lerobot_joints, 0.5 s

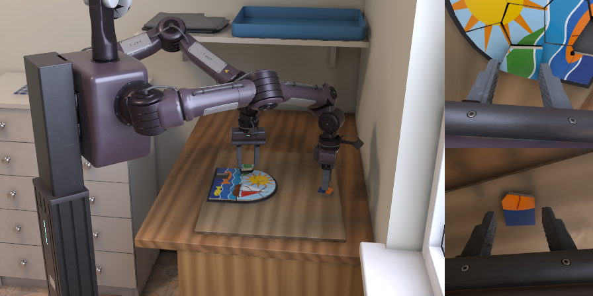R joints 101 24 -130 51 -67 30 -11, 635 -301 50, 0 1 -100, -76 -65 0, 52. L joints 111 -7 -128 76 -54 29 -124, 509 -51 53, 0 0 -100, -87 50 0, 45. Torso joints 671. Base. Camera -543 -1526 883, 50 77 -39, 84 -54 0
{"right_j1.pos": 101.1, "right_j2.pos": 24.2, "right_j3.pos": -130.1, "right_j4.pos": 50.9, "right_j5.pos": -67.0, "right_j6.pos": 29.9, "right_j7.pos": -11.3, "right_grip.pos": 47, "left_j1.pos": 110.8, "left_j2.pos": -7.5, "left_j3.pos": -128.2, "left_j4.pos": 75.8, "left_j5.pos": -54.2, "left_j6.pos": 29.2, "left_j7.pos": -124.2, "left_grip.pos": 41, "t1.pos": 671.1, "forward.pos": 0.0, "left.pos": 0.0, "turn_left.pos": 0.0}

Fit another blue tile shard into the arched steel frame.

{"right_j1.pos": 100.8, "right_j2.pos": 24.2, "right_j3.pos": -130.0, "right_j4.pos": 51.4, "right_j5.pos": -66.9, "right_j6.pos": 29.3, "right_j7.pos": -10.9, "right_grip.pos": 47, "left_j1.pos": 110.6, "left_j2.pos": -7.4, "left_j3.pos": -128.3, "left_j4.pos": 75.8, "left_j5.pos": -54.0, "left_j6.pos": 29.1, "left_j7.pos": -124.2, "left_grip.pos": 30, "t1.pos": 671.0, "forward.pos": 0.0, "left.pos": 0.1, "turn_left.pos": 0.0}
